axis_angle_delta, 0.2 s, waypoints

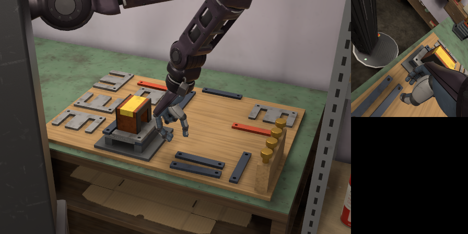R 202 -381 75, -18 -36 -92, 41 82 -40, 28, tips 12 19 105, 20 59 105, 5 60 105, -8 34 56, -18 33 50. Base. Camera -756 -202 700, 85 -15 -51, -17 -98 1

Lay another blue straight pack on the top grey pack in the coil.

position: -0.2 -0.3 -0.2; rotation: 0.06 -0.01 1.00 9.5; gripper: 2.8; thumb: 0.1 0.0 -0.1; index: 0.0 0.0 0.0; middle: 0.0 0.0 0.0; ring: 0.0 0.0 0.0; little: 0.1 0.0 0.0
base: 0.0 0.1 0.0
